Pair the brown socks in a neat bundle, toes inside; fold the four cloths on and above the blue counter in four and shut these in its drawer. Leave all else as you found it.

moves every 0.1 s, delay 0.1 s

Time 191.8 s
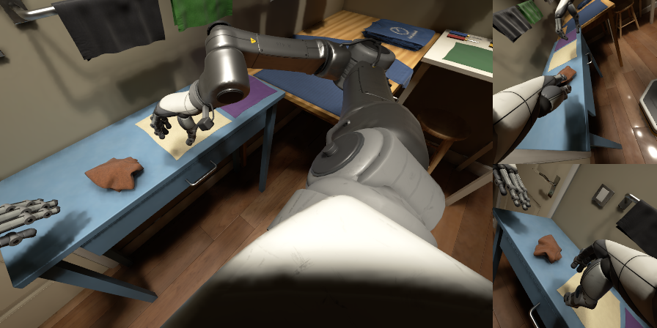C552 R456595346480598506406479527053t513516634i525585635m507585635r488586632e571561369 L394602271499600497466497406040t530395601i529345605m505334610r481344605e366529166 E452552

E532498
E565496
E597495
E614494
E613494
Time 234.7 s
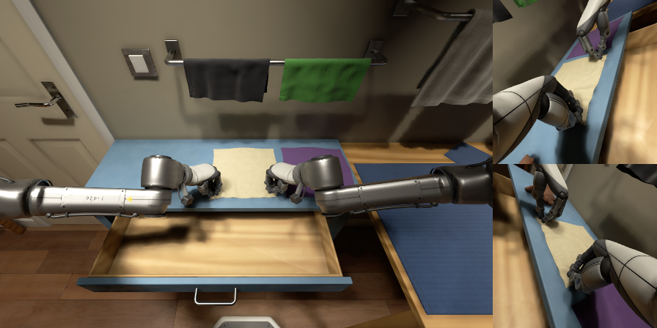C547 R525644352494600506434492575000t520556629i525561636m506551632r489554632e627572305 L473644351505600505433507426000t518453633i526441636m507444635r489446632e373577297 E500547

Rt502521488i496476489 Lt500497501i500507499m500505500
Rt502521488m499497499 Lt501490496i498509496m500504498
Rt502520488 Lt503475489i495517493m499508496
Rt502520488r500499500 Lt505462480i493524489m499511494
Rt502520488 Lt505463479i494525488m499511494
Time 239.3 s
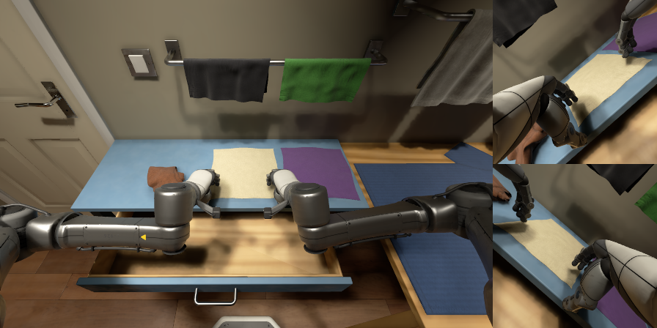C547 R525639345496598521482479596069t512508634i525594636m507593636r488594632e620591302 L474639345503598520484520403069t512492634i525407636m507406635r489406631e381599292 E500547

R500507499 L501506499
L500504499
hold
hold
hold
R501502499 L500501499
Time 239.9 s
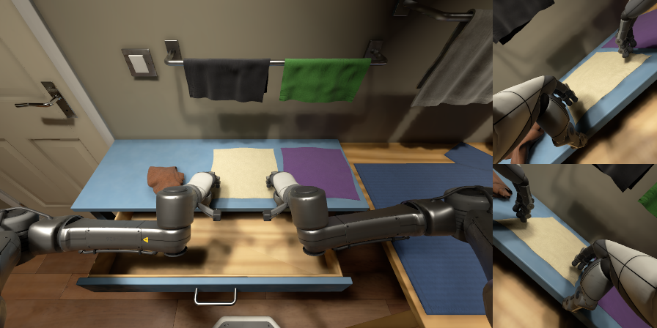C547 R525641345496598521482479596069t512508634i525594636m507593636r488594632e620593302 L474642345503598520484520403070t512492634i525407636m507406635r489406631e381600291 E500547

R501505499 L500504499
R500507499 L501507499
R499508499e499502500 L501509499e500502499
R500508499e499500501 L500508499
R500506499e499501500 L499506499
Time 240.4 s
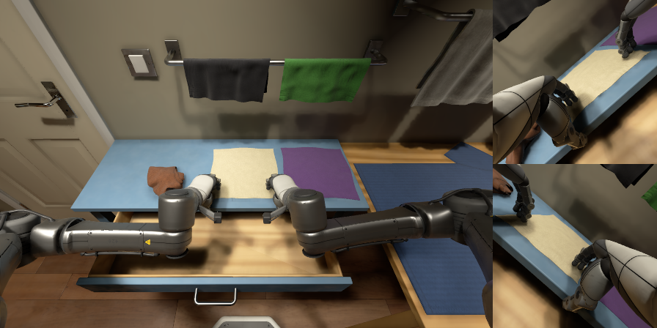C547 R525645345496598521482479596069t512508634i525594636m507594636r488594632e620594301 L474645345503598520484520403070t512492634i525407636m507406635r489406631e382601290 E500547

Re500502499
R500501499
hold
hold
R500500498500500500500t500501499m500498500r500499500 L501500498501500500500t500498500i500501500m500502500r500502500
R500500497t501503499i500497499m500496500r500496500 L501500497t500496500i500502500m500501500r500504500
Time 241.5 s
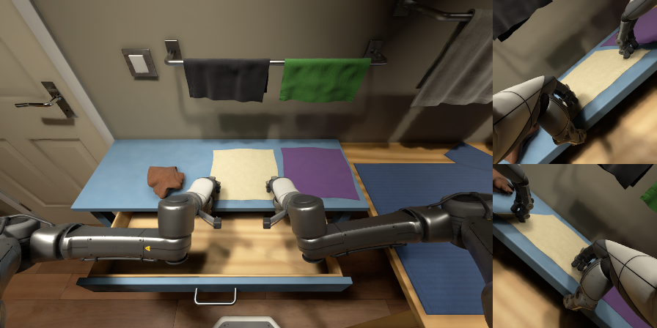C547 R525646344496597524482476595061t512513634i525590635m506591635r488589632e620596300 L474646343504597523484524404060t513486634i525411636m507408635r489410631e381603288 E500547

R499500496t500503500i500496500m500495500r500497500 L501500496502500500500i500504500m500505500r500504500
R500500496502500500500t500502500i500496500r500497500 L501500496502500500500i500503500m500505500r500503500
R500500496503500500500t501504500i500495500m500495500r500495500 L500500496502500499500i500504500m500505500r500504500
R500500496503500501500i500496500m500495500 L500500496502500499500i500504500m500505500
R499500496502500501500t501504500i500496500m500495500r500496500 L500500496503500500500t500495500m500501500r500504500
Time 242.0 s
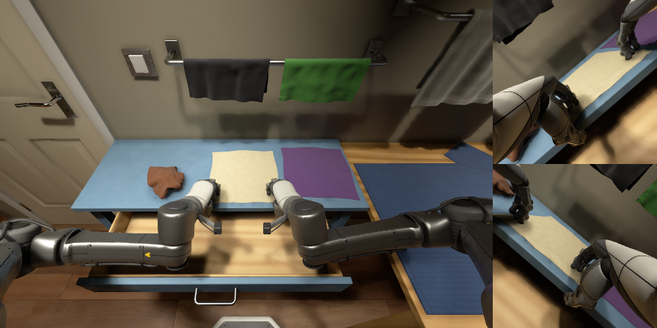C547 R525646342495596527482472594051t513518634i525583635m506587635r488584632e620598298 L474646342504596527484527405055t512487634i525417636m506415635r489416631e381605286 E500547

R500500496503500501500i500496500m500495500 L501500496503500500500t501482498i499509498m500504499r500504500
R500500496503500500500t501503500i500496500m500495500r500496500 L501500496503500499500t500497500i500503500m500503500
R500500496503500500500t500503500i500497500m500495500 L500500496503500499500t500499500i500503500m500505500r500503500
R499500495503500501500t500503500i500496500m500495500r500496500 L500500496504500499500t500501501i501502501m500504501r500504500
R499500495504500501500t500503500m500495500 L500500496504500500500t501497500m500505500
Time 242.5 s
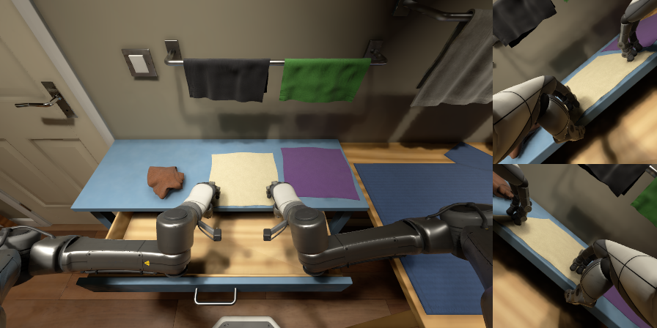C547 R524646341494594532483467593040t514523634i525578635m506581635r488578632e620600296 L475646340505595532485533407042t514479634i524422635m506420635r489422631e381607284 E500547

R500501495504500501500t501503500i500496500m500495500r500496500 L500500496504500500500t501496500i500504500m500505500r500504500
R500501496505500501500t500503500m500495500e500503498 L500501496505500499500t501496500m500506499
R500501496505500501500t500503500i500496500m500494500r500496500 L501501495505500499500t501496501i500504500m500505500r500503500
R500501496505500501500t501503500 L501501495505500499500t501496500m500505500r500503500e499503495
R500501496505500501500t501503500m500495499 L500500496505500499500t501496500r500502500e499502495
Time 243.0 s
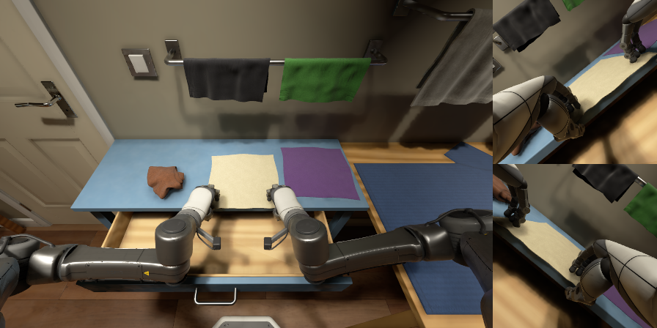C547 R524646340492591540483459590031t515527634i525572635m506575636r488573632e620603294 L475646339506591540485541410032t515474634i525427636m506425635r489427631e381610280 E500547

R500501497t500505499i500497499m500497499r500497500 L500501497504500499500t501492499i499506499m500503499r500504500e499501496
R500500498502500500500t501514497i499492498m500494498r500495500 Lt501485496i499510497m500505498r500506500e500501499
Rt500500501i500500501m500499500r500501500 Lt501483495i499511497m500506498
R500500500500500500500t499501500i500499500m500499500r500499500 Lt500491497i499508498m500504499r500504500
Rt500506499i499495499m500497500r500497500 Lt499501501i500503500m500501501
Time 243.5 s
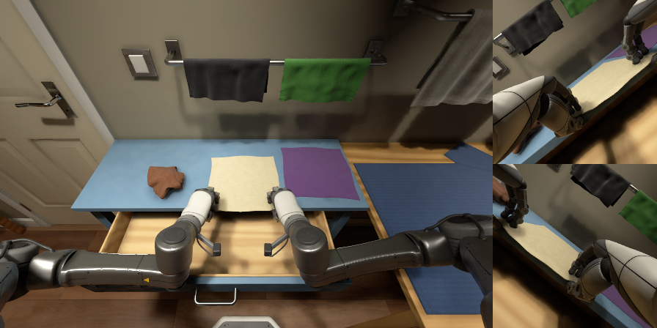C547 R524646339492589545484454587016t516537633i525567635m506571635r488568632e620604292 L475646338508589545486546412012t517460632i524434634m506431634r489434631e381611279 E500547

Rt500509497m500496499r500495500 Lt499503501r500502500
Rt500504499i500496499 Lt499503501r500502500
Rt499500500i500498500m500498500r500497500 Lt499502501r500502500
R500501500t499498501i500499500 Lt499502501i500501500
Rt499498501 Lt499502501
R500502499502500500500 L500502499501500500500i500500501r500499500
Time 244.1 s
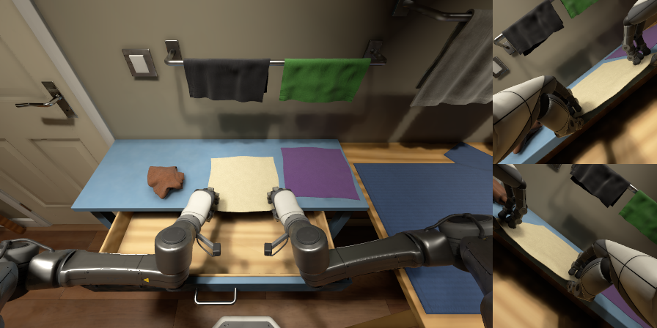C547 R524646339491589545484454587014t517537633i524566635m506569635r488563632e620604293 L475646338508589545486546412013t516463633i524436635m506433635r489438631e380610279 E500547

R500502497505500501500 L500502497505500500500t500502501i500498501r500495500
R500502496507500501500t500505499i500497500m500497500r500499500 L500502496507500499500t500499500i501500500r500497500
R500502495508500502500t500508498i500495499m500496499 L500502496508500499500t500493499i500503499m500502500r500502500
R499501495506500501500t500508498i500494499m500495499 L500501496506500499500t501485495i499509497m500505498
R500500496t500504499r500498500 L501499496t502478491i498514495m500508497r500504500
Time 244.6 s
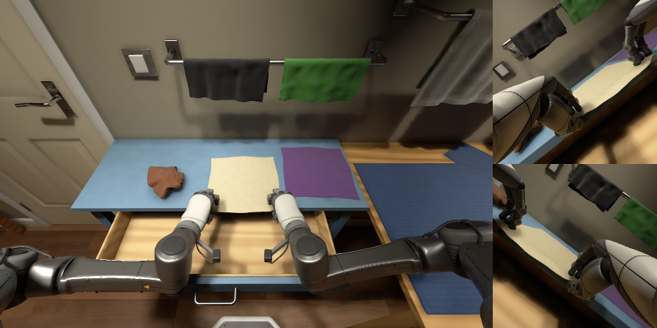C547 R524646338490584554485446582010t517540633i524564635m506567635r489562632e620607289 L475646337508584553486554417014t516463634i525435635m506432635r489435632e380613275 E500547

R500499497t499500500i500497500 L501499496t503472486i497519492m500510496
R500499497t499501500i500497499m500498500r500498500 L501499497t501481491i498514494m500506498
R500499497t499503500i499496499m500498500 Lt501482491r500501500
R500499498t500504499m500498500r500499500 L500499498t501481491i498515494m499505499r500502500
Rt500505498i499496499m500497499r500498500 Lt502480490i497517493m499505498
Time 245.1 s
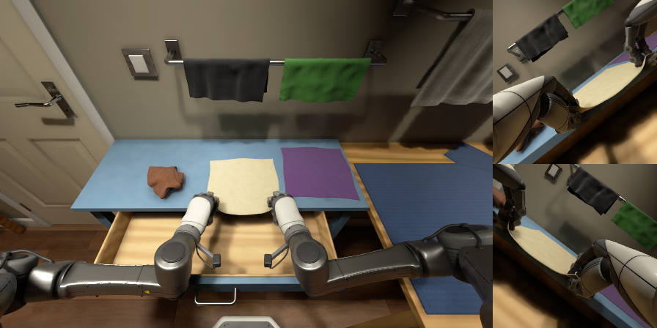C547 R524646336490583555485444581002t518544632i525560634m506564635r489560632e620608288 L475645336509583555486556418000t519451630i525439634m507440633r489439632e381614274 E500547

Rt500506498i499495498m500496499 Lt502479490m500506498r500502500
Rt500507498i499494498 Lt502478488i497519492
Rt500508497 Lt502477488m500506498r500501500
Rt500509497i499493498m500496499r500499500 Lt502477487i495519492m499507497r500502500
Rt500510496i499492497 Lt502476488
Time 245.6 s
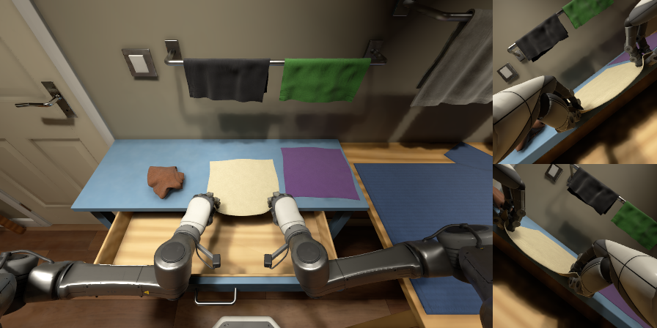C547 R524645336490583555485444581000t518546632i524560634m506562635r489558632e620608288 L475645336509583555486556418000t519449630i529441634m507440633r489442632e380614274 E500547

Rt500511496i499491497 Lt502477488m500508497
Rt501513495i499490497m500495498r500499500 Lt502477488i497521491
Rt501514494i499490496 Lt502477487i498523490r500501500
Rt501515494i498489496m499494498r500499500 Lt502477487
Rt501516493i498488495 Lt502476487
Rt501517493i498487495 Lt502476487
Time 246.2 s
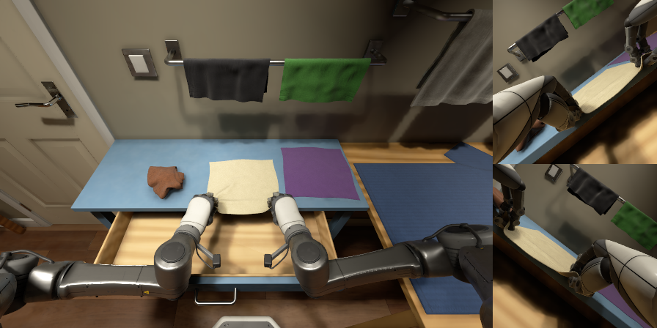C547 R524645337490583555485444581000t518547632i524559635m506560635r489556632e620608289 L475645336509583555486556418000t519448630i522438636m507441634r489444632e381614274 E500547

Rt501518492m500494497r500499500 Lt502476487
Rt501519491i497486494m500493497 Lt502476486i499524489m499508496r500501500
Rt502520491i497485494 Lt502476486
R500499499499500500500t502521490i497484493m500492497 L500498499499500500500t502476486
R500496498498500500500t502521489 L499496498498500501500t502476486
R501492497497500500500t502523489i497482493r500499500 L499492498497500501500t502476486
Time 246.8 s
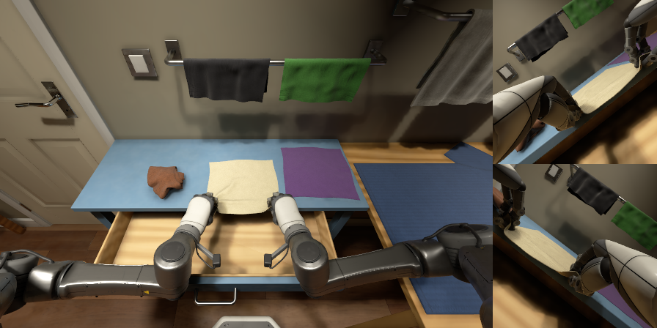C547 R524645336490583555485444582000t518548632i525560635m507559635r489555632e620608289 L475645336509584554486555418000t519448630i521438636m506442633r489445632e380614274 E500547

R501488496496500499500t502524488i497482492m499492496 L500488497496500501500t502476486
R501486497495500499500t502519491i496484493m499494497e501491508 L500485497496500501500t502476487e500493509
R501485497495500499500t500511495i495490496m499496498r500499500e500490510 L499485497495500501500t502476486e500492510
R500485498495500499500t500509497m500496499 L499485497494500501500t502476486e500493510
R500485498494500499500t500510496 L499485498494500501500t502476486e501493511
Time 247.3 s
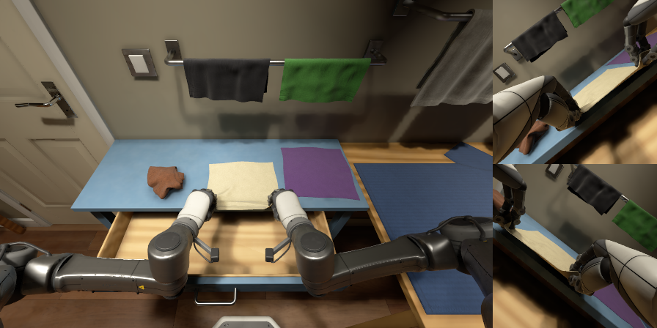C547 R524639335491587548484451586000t519549632i526559635m506558634r489554632e620605291 L475639334508588547485548413000t519448630i521438636m506442633r489445632e380611277 E500547

R501485499494500499500t501514494i497487495m500495498 L499485499495500501500t502476486e502491512
R501485500494500498500t501518492i497484494m500494497 L500486500495500501500t502476486e502492512
R501485501494500498500t502522489i497482492m500493496 L500486501494500502500t502476487
R501485501494500499500t503525487i496480491m500492496r500499500 L499486501494500502500t502476487
R501486501494500499500t503529484i494479490m499490495 L499485502494500501500t502476487
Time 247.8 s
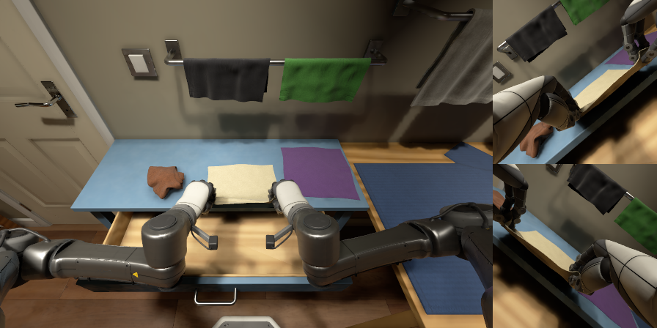C547 R524632335493593537483462591000t518549632i528558635m507558635r489554632e620600296 L475632334506593537484538409000t519448630i521438636m506442633r489445632e381607283 E500547

R501486501494499498500t503529484 L500485501493501501500t502476487
R501487502494499498500t503528484i495478490e499492506 L505485501494502502500t502476487m500508497e516520496
R501489502493500499500t503528484e498501501 L503487502494501502500t502476486e538562465
R501490503493500499500t503528485e496509497 L497492503493499501500t502476486e539559464
R500491505493499498500t502521490i495483492m500493496e494512497 L495494505493499502500t502476486i500525489e523525490
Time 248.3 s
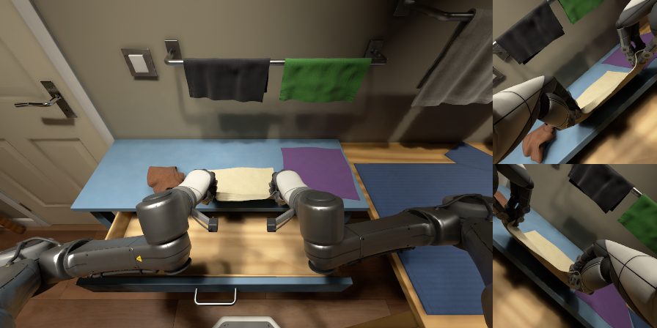C547 R524626335494597525481474595000t519550632i526558636m506557635r489553632e620597299 L476625335505597525482526405000t519447630i521437636m506443634r489445632e388616281 E500547

R499493509493499498500t501516493i496485494m500494497r500499500e494504502 L497494509493500502500t502476486
R500493512492500498500t502520490i496482492m500492496e497493509 L498493513492500502500t502476486
R501492514492500498500t502524488i497479491m500492496 L499492514492500502500t502476486i499526489
R501493515492500498500t503527485i496477489m500491495 L500492514492500502500t502476486
R501494515493500498500t503529484i497475489m499490495 L500494514493500502500t502476486m500508496r500501500
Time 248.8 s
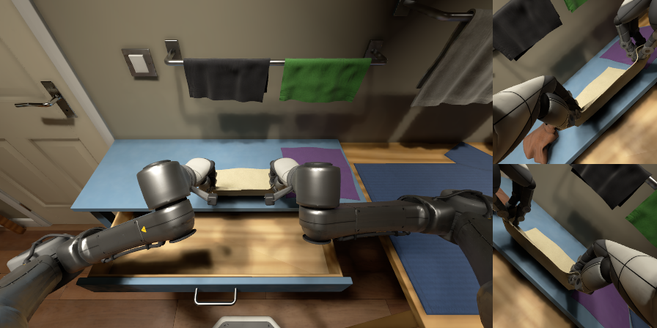C547 R524622340497599511479489597000t519550632i522560636m507557635r489552632e617597301 L475622340503599511481511403000t519447630i524437637m506443634r489445632e395619284 E500547

R501495514494500498500t503529484 L499495515494500502500t502476486
R501495513495499499500t503529484 L499496513494500502500t502476486
R500496511496500499500t503529484 L500496510495500501500t502476486
R500498506497500500500t503530484m500490495 L500498506t502476486
Rt503530484 Lt502476486
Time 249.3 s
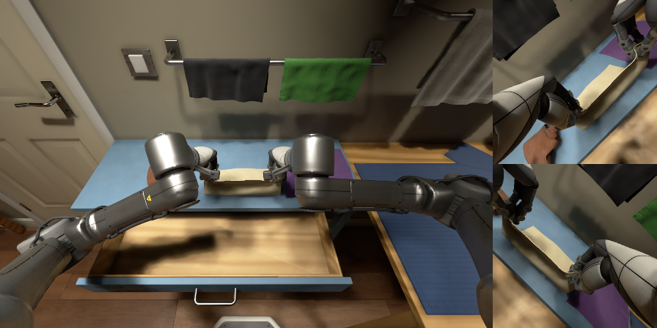C547 R524620347500600501478499598000t519550632i526559636m506556635r489552632e615591306 L475620346500600500480500402000t519447630i525438637m506443634r489446632e398614293 E500547

R501499500t503530484 Lt502476486
Rt503530483 Lt502476486
Rt504530483 Lt502476486
Rt504530483 Lt502476486
R500500502499500499500t504530483 L499500502499500501500t502476486
R500501506498500499500t504530483 L499501506497500501500t502476486
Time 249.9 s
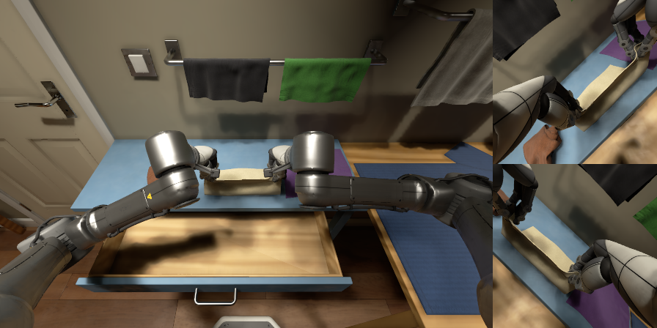C547 R524620347499600500478500598000t519550632i526559637m506557635r489552632e616590307 L475620346500600500480500402000t519447630i525438637m506443634r489446632e398614293 E500547

R499502511496500499500t504530483 L499502510496500501500t502476486
R499503514495500499500t504530483 L499503513495500501500t502476486
R499504516494499498500t503530483 L498504515494500501500t502476486
R498505518494499498500t503530483e493490510 L498505516494500501500t502476486
R498505518494499499500t503530483 L498505516494500502500t502476486
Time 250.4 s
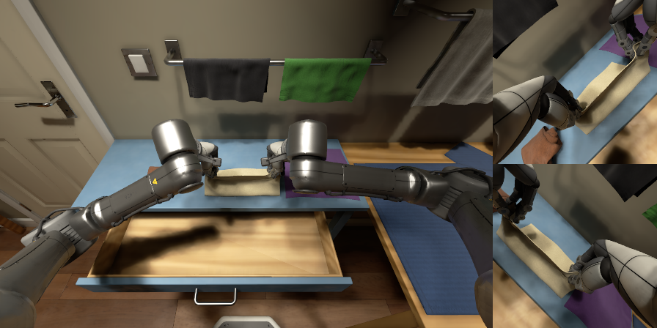C547 R523622353502600492477508597000t519550632i526559637m506557635r489552632e613588310 L474622352498600492480492402000t519447630i525438637m506443634r489446632e400612297 E500547

R499506516493500499500t503530483 L498505515494500502500t502476486
R499506515494500498500t503530483 L498506514494499501500t502476486
R499506514494499498500t503530483 L498506513494499501500t502476486
R499508514495499499500t503530483 L498508512494500501500t502476486
R499509514495500499500t503530483 L498509511494500502500t502476486
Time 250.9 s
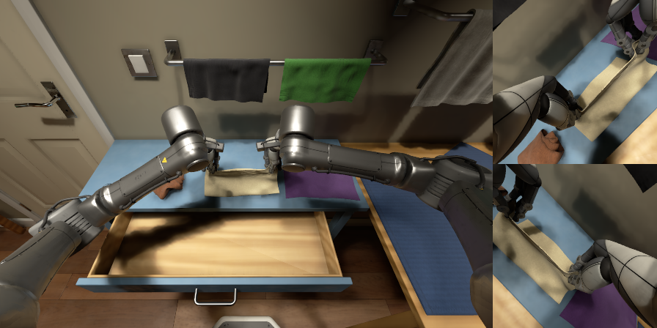C547 R523626361505598480477521595000t519550632i526559637m506557635r489552632e609585314 L473626359496598480481480404000t519447630i525438637m506443634r489446632e403609301 E500547

R499510513494500498500t503530483 L498509511495500502500t502476486
R499510512494499498500t503530483 L498509510495500501500t502476486
R499509511495499499500t503530483 L498510509495500501500t502476486
R500509509496500499500t503530483 L498510509495500501500t502476486
R500510508495500498500t503530483 L498510508495500502500t502476486
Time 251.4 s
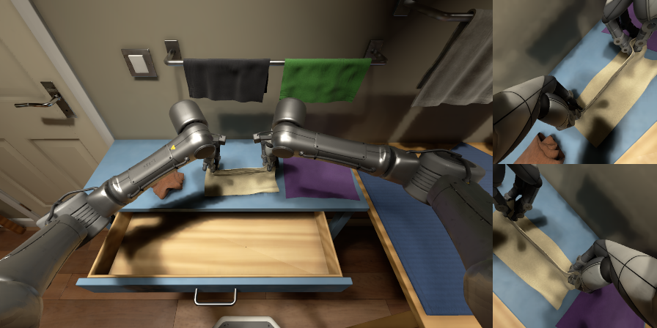C547 R522631367507595470476531592000t519550632i526559637m506557635r489552632e603584317 L473631364494595470481469407000t519447630i525438637m506443634r489446632e406607304 E500547

R500511507495500498500t503530483 L498510507495500502500t502476486
R500511507495500498500t503530483m499489494 L499511507495500501500t502476486
R500511507495500499500t503530483 L499511507495500501500t502476486
R500510507495500499500t503530483m500489494 L499510506495500502500t502476486
R500509505495500498500t503530483 L499510505495500502500t502476486
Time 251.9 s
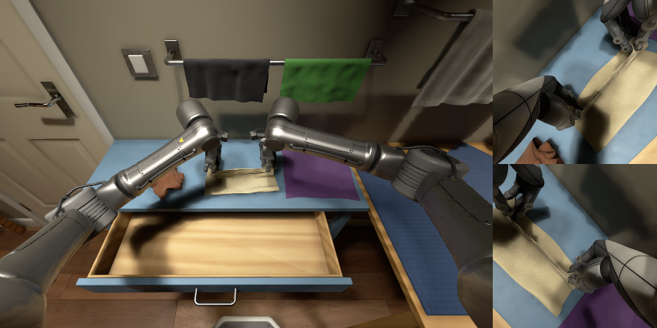C547 R521637371510591461477541588000t519550632i526559637m505556635r489552632e598585320 L472637368492591460481459411000t519447630i526438637m506443634r489446632e410606307 E500547

R501508504496500498500t503530483 L499508504496500501500t502476486
R501507503t503530483 L499506503497500501500t502476486
R501504501499500499500t503530483i494475488 L499503501t502476486
R501501500t503530483 Lt502476486
R501499499500500500500t503529483 Lt502476486
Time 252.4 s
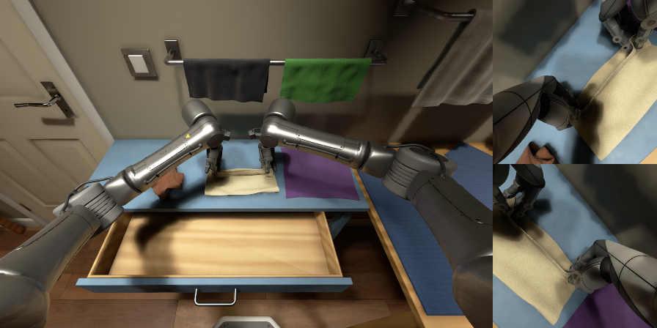C547 R521641373512588455478547586000t519551632i526559637m506556635r489552632e594585321 L472641370491588454482453414000t519447630i526438637m506443634r489446632e413605309 E500547

R501499499t503529483 Lt502476486
Rt503529483 Lt502476487
Rt502524487i495479490m499491495r500501500 Lt501481490i496522490m500507497r500499500
Rt500511496i497487495m500495498r500503500 Lt499495498i497513495m500503499r500497500
R501499499501500500500t498494501i498499498m500503500r500508500 Lt498510503i497502498m500497501r500492500
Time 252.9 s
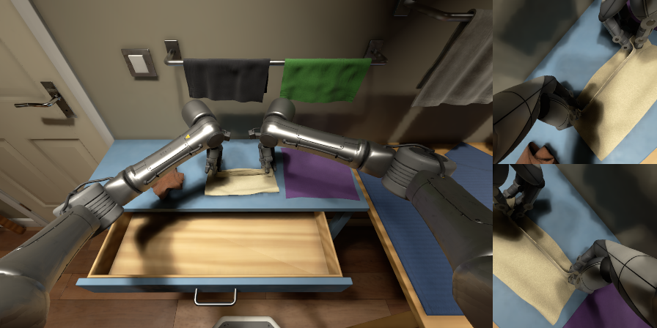C547 R521641373511588455478547586000t519551632i527559636m506556635r489552632e594585321 L472641370491588454482453414000t519447630i528439636m506443634r489446632e413605309 E500547

Rt499493502i498500499m501501500r500505500 L499499499501500500500t498512504i496501499m500498501r500495500
R501498500502500500500t498489502i498501499m500505500r500506500 L499498500t497517504i497500499m501494501r500494500
Ri499500499m500503500r500502500 L499498500502500500500t498512503i498500500m501497501r500498500
R500498499502500500500t499494500i499504499m500505500r500505500 L500498499t499507501i499496500m500495500r500495500
Rt500499500i500501500m500501500r500502500 L500498499502500499500t500499500i501499500m500499500r500499500
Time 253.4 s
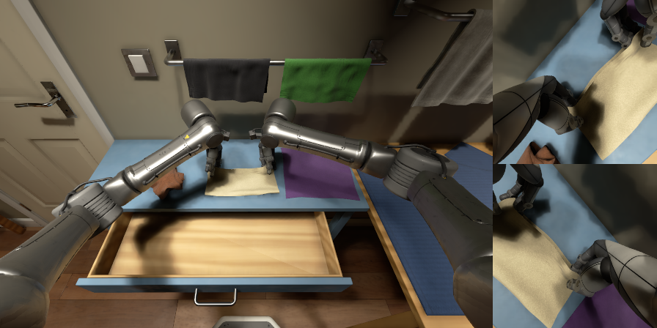C547 R522641373511589456478545586004t517540635i525560635m506561635r489560632e595585321 L472641371490589455482454413009t516463635i524439635m507438636r489438631e412605309 E500547

R500498499502500501500t500498500i500504501m500503500r500504500 L500498499502500499500t500500499i501496500m500497499r500496500
R500498500t500499500i501502501m500501500r500502500 L500498500t500498499i500499500m500501500r500499500
R500498501502500501500t499496500i500505500m500505500r500505500 L501498501502500500500t500503500i500496500m500497500r500496500
R500498502502500500500t500499500i500501500m500501500r500501500 L501497502503500500500t500501500i500499500m500499500r500499500
R499498502503500500500t500497500i500503500m500503500r500503500 L501498502503500499500t499504500i500496500m500496500r500496500
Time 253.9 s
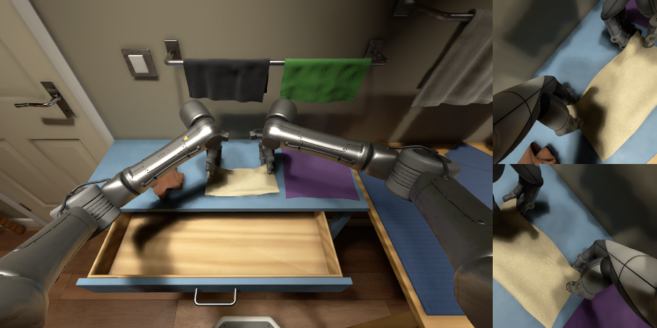C547 R521640374510591459477542588012t516536634i525565635m507565635r489565632e596585320 L472640371491590458482457411013t516464634i525435635m507435635r489434631e411606308 E500547

R499497502503500501500t500499500i500501500m500501500r500501500 L501498502503500499500t500501500i500499500m500499500r499500500
R499497502503500501500t499496500i500504500m500504500r500504500 L500498502503500499500t499504500i500497500m500496500r500497500
R499497503503500501500t500499500i500501500m500501500r500501500 L500497502503500500500t500501500i500499500m500499500r500499500
R499497502503500501500t500497500i500503500m500503500r500503500 L501497502503500500500t499504500i500496500m500496500r500496500
R500497500504500501500t500500499i500501500m500501500r500500499 L501496501503500499500t500501500i500499500m500499500r500499500
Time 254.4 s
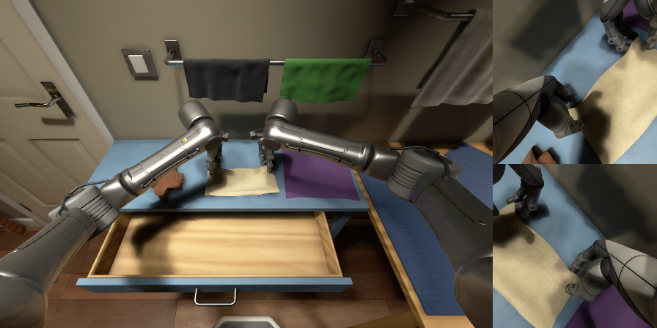C547 R521640376509593464477537590020t516533634i525568635m507569635r489569632e596586320 L472640373492593463481462409021t515468634i525431635m507431635r489430631e411606308 E500547

R501496499504500501500t499497500i500504500m500504500r500504500 L500496499504500499500t499503500i500496500m500497500r500496500
R500494498504500501500t500499500i500501500m500501500r500501500 L500495498505500499500t500501500i500499500m500499500r500499500
R500493498505500501500t499496500i500503500m500503500r500504500 L500493498505500499500t499504500i500496500m500496500r500496500
R500492498506500501500t500499500i500501500m500501500r500501500 L500491498506500499500t500501500i500500501m500499500r500500499
R500491498506500501500t499496500i500504500m500504500r500504500 L499490498506500499500t499503500i500497500m500497500r500497500
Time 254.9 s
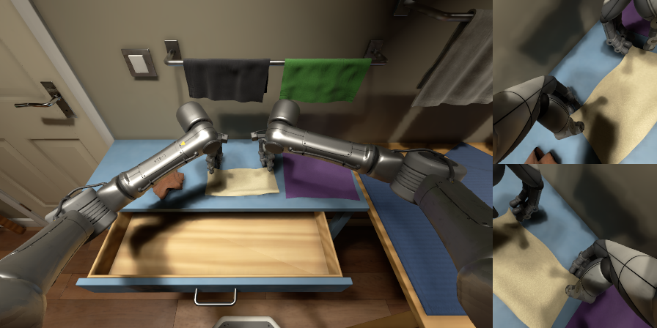C547 R521638376508595471476530592025t515530634i525571635m507572635r488572631e599586319 L472638374494595470481470407028t515471634i525427635m507427635r489427632e409607306 E500547

R500490498506500502500t500499500i500501500m500501500r500501500 L500490498506500498500t500501500i500500499m499500500r500499500
R501489498506500502500t499496500i500503500m500503500r500503500e508497498 L500490498506500498500t499503500i500496500m500497500r500496500
R501489498506500502500t500499500i500501500m500501500r500501500 L500489498506500499500t500501500i500499500m500499500r500499500
R501488497506499502500t499496500i500504500m500504500r500504500 L499488496506500499500t499503500i500497500m500497500r500497500
R502488495506499502500t500499500i500501500m500501500r500501500 L498488494506501498500t500501500i500501500m500499500r500501500
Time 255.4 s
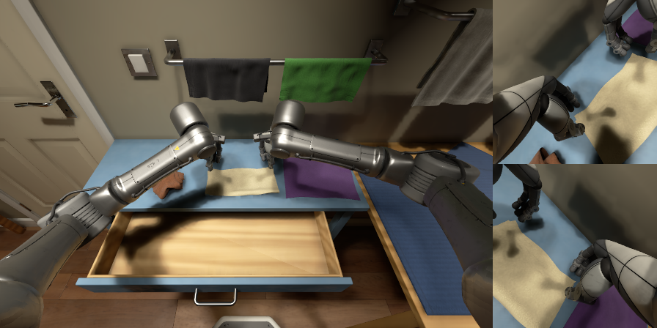C547 R521632376505598482475519595033t515526634i525575635m507575635r488576631e603585317 L472632374496598481480481404034t514474634i525424635m506424635r489423631e406608304 E500547

R503487491506498502500t499497500i500503500m500503500r500503500 L496488491506503498500t499503500i500497500m500497500r500497500
R505487487506496502500t500499500i500501500m500501500r501500500 L495487488507504498500t500501500i500499500m501500500r500499500e485499491
R507486485507495502500t499496500i500504500m500503500r500504500 L494485485507505498500t499503500i500496500m500497500r500496500
R508485483507494502500t500499500i500501500m499500500r500501500 L492485483506505498500t500501500i500499500m499500500r501500500
R509486481506494503500t499497500i500503500m500503500r500503500 L491486482506506498500t499503500i500497500m500497500r500497500
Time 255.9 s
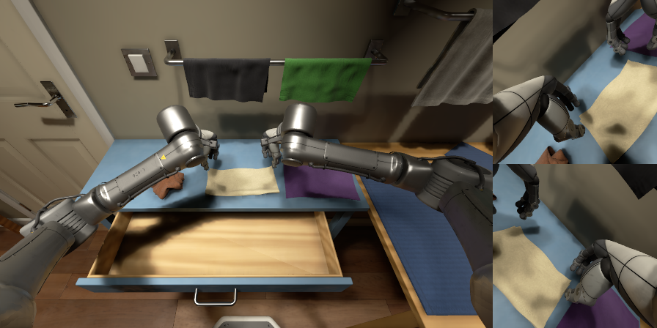C547 R523626372501600494470506595040t514523634i525579636m507579635r489579631e610585313 L470626369499600494475494403039t514477634i525421635m507422635r489421631e399608299 E500547

R509487481506494503500t500499500i500499500m500501500r500500499 L491486481506506498500t500500499i500501500m500499500r500501500
R509487482505494502500t500498500i500502500m500503500r500502500 L491487482506506498500t500502500i500498500m500497500r500498500
R509488483505494501500t500499500i500500499m500501500r500501500 L492488483505506499500t500501500i500499500m500499500r500499500
R507490485504495501500t500498500i500502500m500501500r500502500 L493490485504505499500t500502500i500497500m500498500r500497500
R506492488503496501500m500501500r500501500 L494492488503504499500
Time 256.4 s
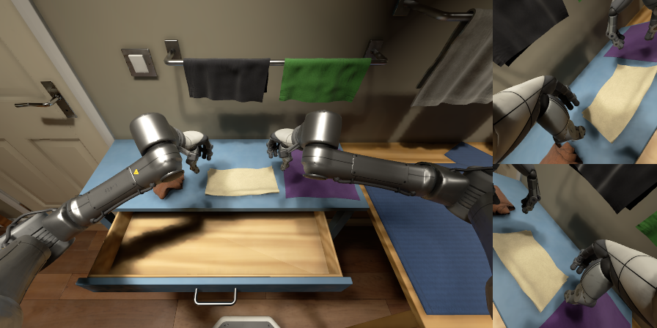C547 R528619364497600505459494591045t514520634i525581635m506582635r489582631e621584305 L466619361502600505464505407045t514479634i525419635m506418635r489419631e389608291 E500547

R504494492502497501500 L497495492502503499500t500501500i500499500r500499500
hold
hold
hold
R504499498 L503499500499503500500t500501500
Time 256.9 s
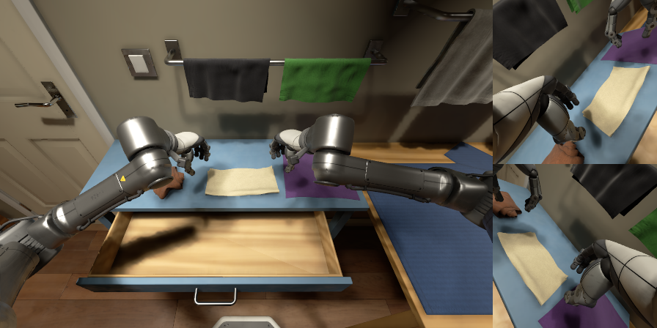C547 R529617361496600508455491589047t513519634i525582635m506583635r489583631e625584302 L465617358503600508460509409047t513481634i525417635m506417635r489417631e386608288 E500547

R508498497 L506500500499505500500t500502500i500499500m500499500r500498500
R512498496 L510501500500508501500t499503500i500497500m500497500r500497500
R514497495500499500500 L513502501500510501500t500501500i500498500m500499500r500499500
R517497494 L514502502499511500500t499503500i500496500m500496500r500497500
R518498494 L515502502499512500500t500501500i500499500m500499500r500499500
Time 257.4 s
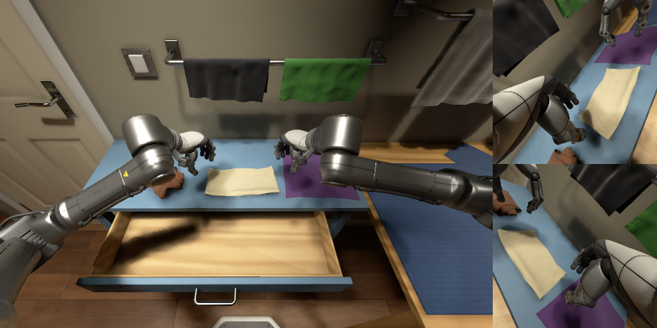C547 R534616360496600508455491589047t513519634i525582635m506583635r489583631e629582299 L468618359503600507451508413052t513483634i525415635m506415636r489415631e387607290 E500547

R519497493500499500500 L516503502499514501500t499504500i500496500m500496500r500496500
R520496493 L517504502499514501500t500501500i500499500m500499500r500499500
R520497493e516486485 L517504502499514500500t499504500i500496500m500496500r500496500
R519497493500499500500 L517504502499515500500t500501500i500499500m500499500r500499500
R518497493 L516504502499515500500t499504500i500496500m500496500r500496500
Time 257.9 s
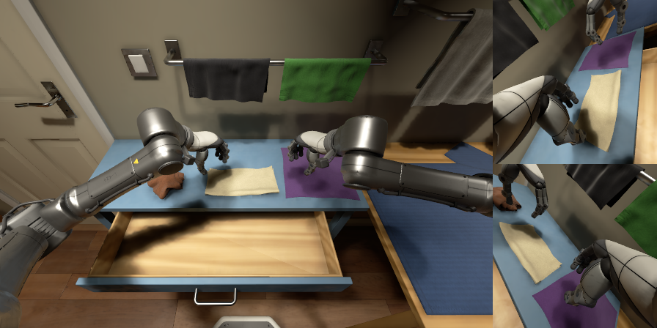C547 R544615357496600508454491588047t513519634i525582635m506583635r489583631e637577291 L477620360503600504431505428058t513486634i525412635m506412635r489411631e389604296 E500547

R517498493 L515504502500514500500t500501500i500499500m500499500r500499500
R515499494499499500500 L514505501500513500500t499504500i500496500m500496500r500496500
R513498494 L512505501500512500500t500502500i500499500m500499500r500499500
R511499495 L511505502500511500500t499504500i500496500m500496500r500496500
R509499495 L510505501500511500500t500502500i500499500m500499500r500498500
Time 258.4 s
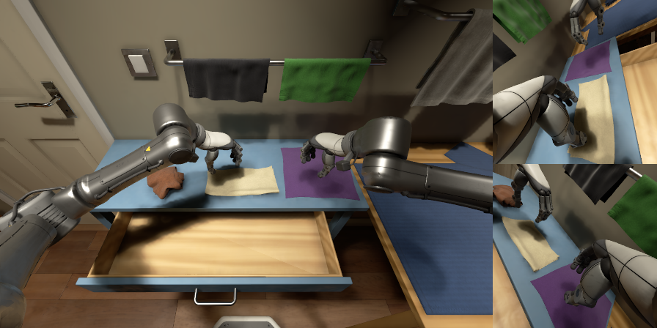C547 R553614354495600508452491587047t513519634i525582635m506583635r489583631e644571283 L485623361503600502415503448067t512490634i525407635m507407635r489407631e393601301 E500547

R509499495500499500500 L510506501500512501500t499504500i500497500m500497500r500496500
R509499494 L510507501500512501500t500502500r500498500
R509499494500499500500 L510507501500512500500t500503500i500497500m500497500r500497500
R508499495 L510508501500512500500
R507499495500499500500 L509509501500512500500t500502500i500498500m500497500r500498500
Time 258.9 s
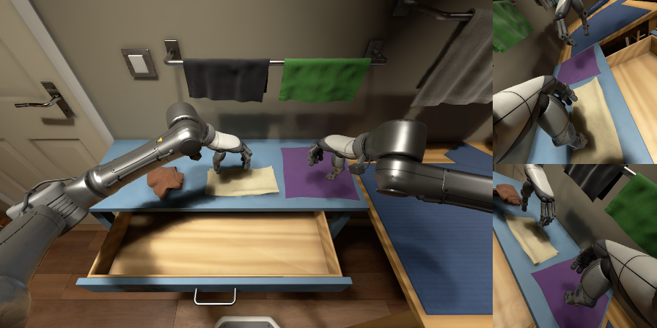C547 R558614351495600508451491587047t513519634i525582635m506583635r489583631e648567277 L491627363502600501405502468074t511494634i525404635m507404635r489403631e397599306 E500547

R507499495 L509508501500512500500t500502500i500498500r500498500
R506499495 L508508501500511500500t500502500i500498500m500498500r500498500
R506499496500499499500 L507509501500509501500t500502500i500498500m500498500r500498500
R504499496 L505509500500508501500t500502500i500498500r500498500
R503499497 L504508500500506500500t500502500i500498500m500498500r500498500
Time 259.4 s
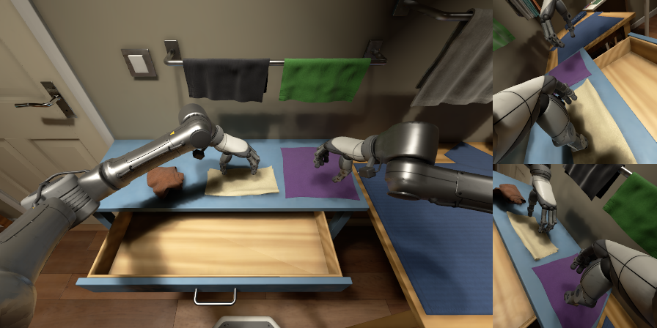C547 R562614349495600507450491586047t513519634i525582635m506583635r489583631e650564273 L496632364501600500401501488080t511497634i525401636m507400635r489400631e402597310 E500547

R502499497 L502508500500504500500t500502500i500498500m500498500
L501509500500503500500
R500499498 L501509499
L500509498
L499509499
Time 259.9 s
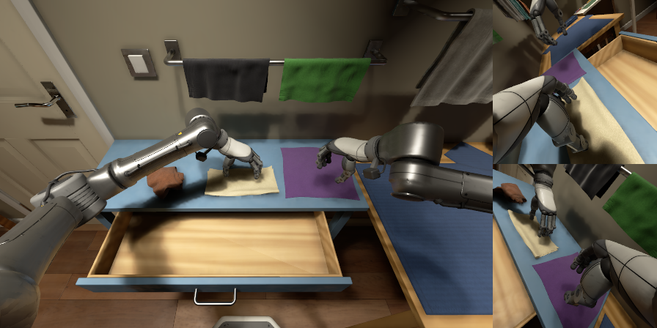C547 R563614349496600507450491586047t513519634i525582635m506583635r489583631e651563271 L497637364501600500400501496085t510500634i525398636m507398635r489398631e405598311 E500547

L499509499
L499509499
L499508499
L499506499
L499504499
